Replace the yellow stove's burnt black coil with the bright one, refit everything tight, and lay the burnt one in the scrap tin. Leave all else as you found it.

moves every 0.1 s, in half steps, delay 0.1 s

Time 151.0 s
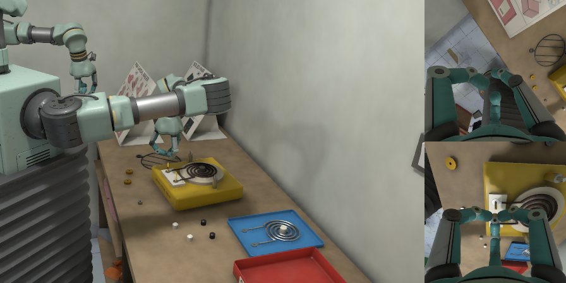C524 R473656573500600500600500498011t500486631i512506632m489506632e506581512 L391628639513597522595482523010t500499647i516491608m483491608e313575620

R436556471500520500500
R426576464500526500500
R424580463500530500500
R424582463500532500500
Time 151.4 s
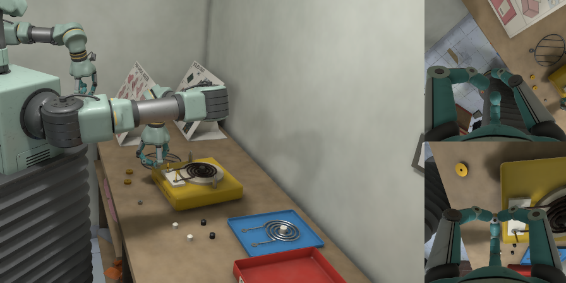C524 R462666568500600500599500485011t500486631i512506632m489506632e506587515 L391629639513597522595482523010t500499647i516491608m483491608e313575620

R425582466500528500500
R441580474500522500500
R460572481500516500500
R481556489
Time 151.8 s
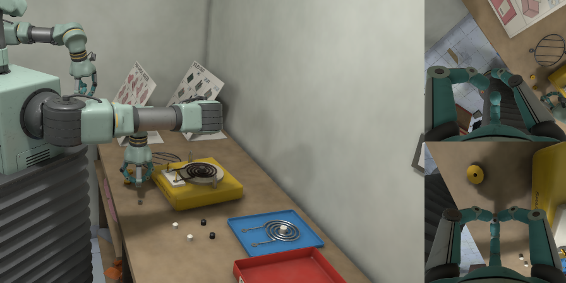C524 R449683562500600500595500468011t500486631i512506632m489506632e502602521 L391629639513597522595482523010t500499647i516491608m483491608e313575620

R492538493
R499518497
Rm504497498
hold
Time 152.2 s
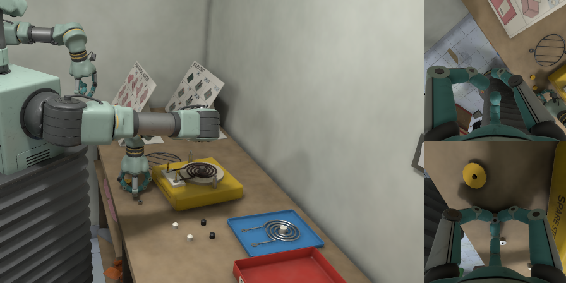C524 R449688562500600500594500466011t500486631i512506632m488506632e501606522 L391629639513597522595482523010t500499647i516491608m483491608e313575620

hold
Rt500502499i498498498m503498498
Rt500499500i500499500m501500500
R499494497t500498500i501501500m499501500
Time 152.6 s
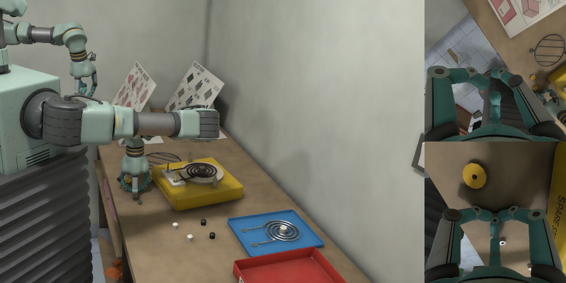C524 R449688562500600500594500467012t500485632i512506632m488506632e501606522 L391629639513597522595482523010t500499647i516491608m483491608e313575620

R499492497t500497500i502502500m498502500
R498490499t500497500i503502500m497502500
R498486499500502500500t500493500i507504500m493504499
R501466498500506500500t500495500m494504500
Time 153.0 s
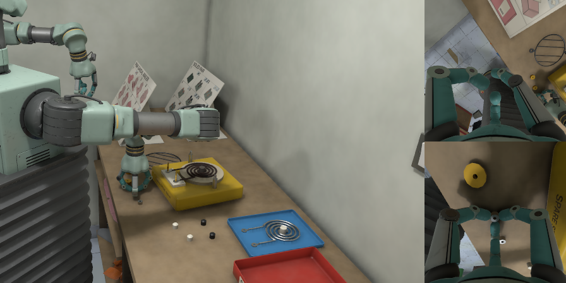C524 R448687562500600500594500466020t500481632i515508632m485508632e501605522 L391629639513597522595482523010t500499647i516491608m483491608e313575620

R504440500500514500500
R517412503500528500500t500499501
R531396507500542500500t500499501
R553396513500554500500
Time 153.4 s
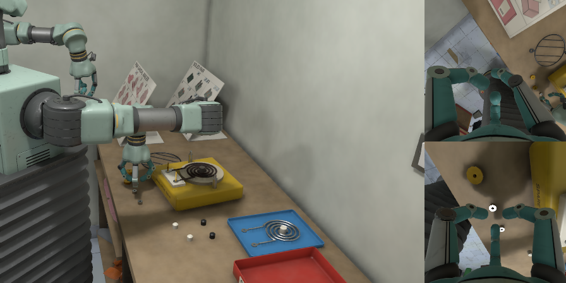C524 R451673563500600500588500452029t500477633i520511632m481511632e504597519 L391629639513597522595482523010t500499647i516491608m483491608e313575620

R572408520500562500500
R592430526500568500500
R605450531500572500500
R614468532500572500500
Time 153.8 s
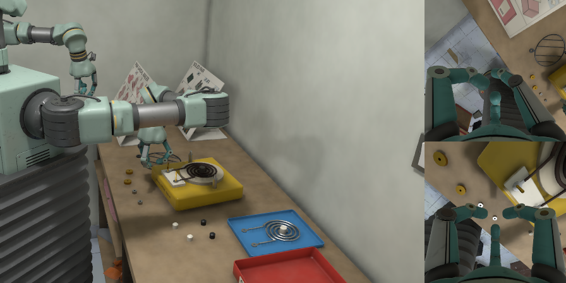C524 R467660567500600500561500420029t500477633i520511632m481511632e507590511 L391628639513597522595482523010t500499647i516491608m483491608e313575620

R616480533500572500500
R616488533500568500500
R615490535501564498500
R613494534501556498500
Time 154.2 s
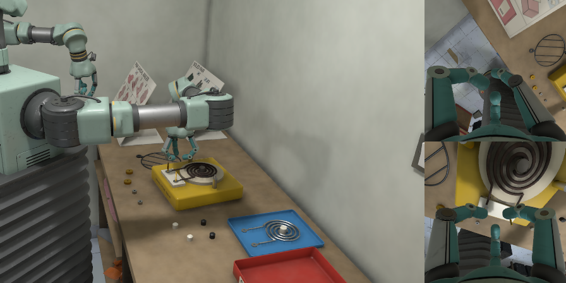C524 R488657574499600500520500402029t500477633i520511632m481511632e509589507 L391629639513597522595482523010t500499647i516491608m483491608e313575620

R606500529501548498500
R576518521501532498500
R544530513501518498500
R516526505499508497500
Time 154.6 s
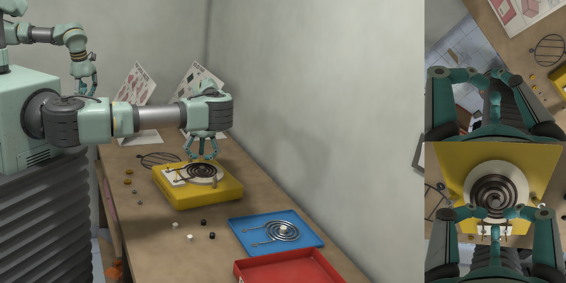C524 R503659578499600500498500400029t500477633i520511632m481511632e509590507 L391629639513597522595482523010t500499647i516491608m483491608e313575620

hold
hold
hold
hold
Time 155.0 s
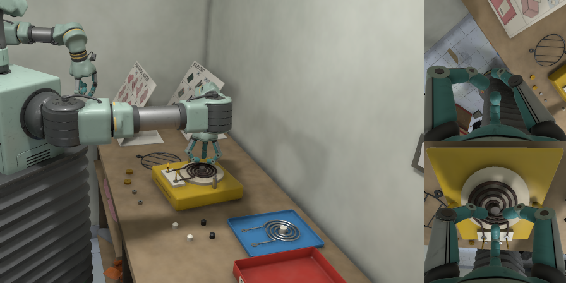C524 R505661579500600500495500400029t500477633i520511632m481511632e508592509 L391628639513597522595482523010t500499647i516491608m483491608e313575620

R498518496
R496538495
R497546493
R498536496
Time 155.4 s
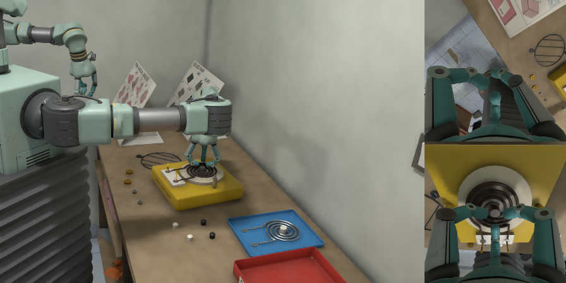C524 R504667578500600499495499400029t500477633i520511632m481511632e508596509 L391628639513597522595482523010t500499647i516491608m483491608e313575620

R498520499
R498508499
hold
hold
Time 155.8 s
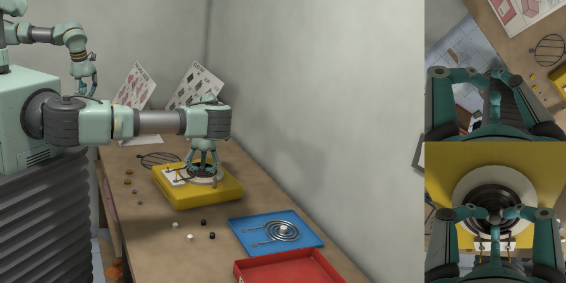C524 R505670578500600500495500400029t500477633i520511632m481511632e508597509 L391628639513597522595482523010t500499647i516491608m483491608e313575620

Rt500505500i497498500m503498500
Rt500506500i496498500m504497500
hold
Rt500504500i496498500m504498500
Rt500504500i496498500m504498500
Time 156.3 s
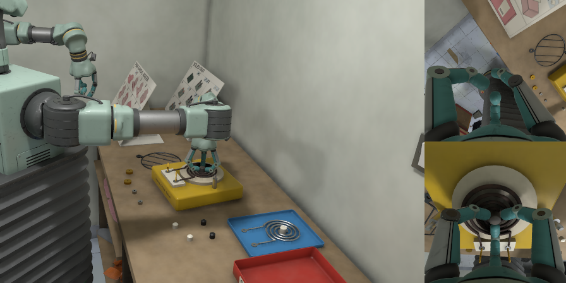C524 R505670578500600500495500400019t500483633i516509632m485509633e508597509 L391629639513597522595482523010t500499647i516491608m483491608e313575620

Rt500499499i496498500m504498500
Rt500500499i500500501m501500499
Rt500505497i494497496m507496495
Rt500511494i488493491m513493490
Rt500514491i483490486m517490486
Rt500510493i486492489m514491489
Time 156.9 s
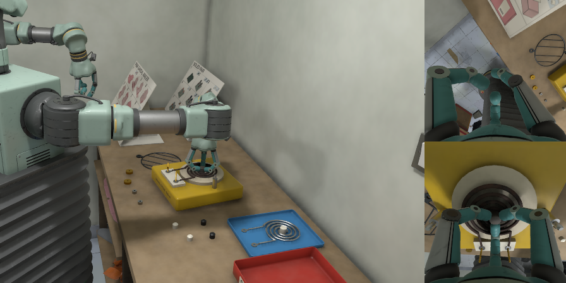C524 R505670578500600500495500400015t500485632i514508632m487508632e508597509 L391629639513597522595482523010t500499647i516491608m483491608e313575620

Rt500508495i489493492m511493492
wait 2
R497484498
R497472498
R497458498
R497450498
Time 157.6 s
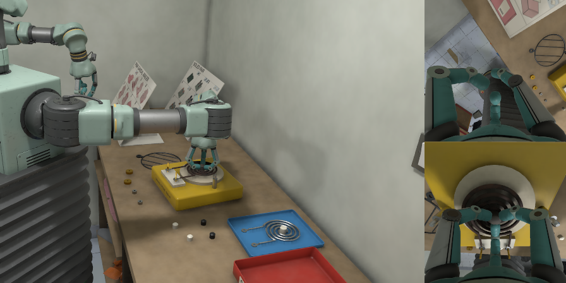C524 R504666578500600500495500400015t500485632i514508632m487508632e508595508 L391629639513597522595482523010t500499647i516491608m483491608e313575620

R499448497t500509494i487492490m513492491
R498450499t500510493i486491488m514491489
R499466497t500511492i484490486m516490487
hold
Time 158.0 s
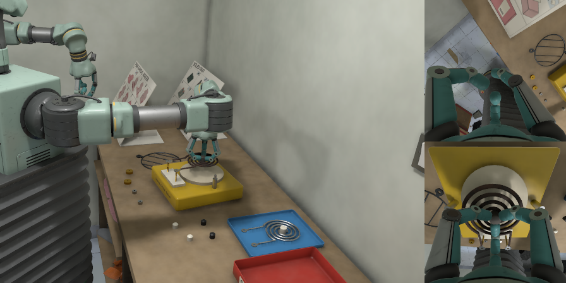C524 R504658578500600500495500400015t500485632i514508632m487508632e508591508 L391628639513597522595482523010t500499647i516491608m483491608e313575620

hold
hold
R497472489
R498450476
R499446443502500501500
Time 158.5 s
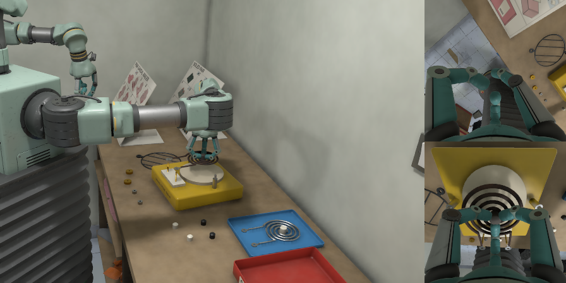C524 R504656577500600500495500400015t500485632i514508632m487508632e509588506 L391629639513597522595482523010t500499647i516491608m483491608e313575620

R499466408
R500496385
R501516379
R503532380
